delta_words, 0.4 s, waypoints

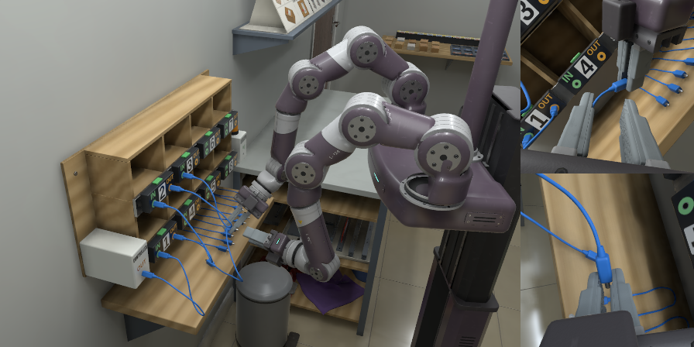R -65 795 1111, -63 68 -37, -78 -54 33, 12. L 1 761 1027, -79 8 60, 40 81 42, 30. Base. Camera 902, 2 48 88, 100 -3 0

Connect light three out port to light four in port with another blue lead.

R right 4 up 8 tipaway 17 ccw 33 tipleft 19 close 11 L left 3 down 11 away 36 tipright 1 B500500500
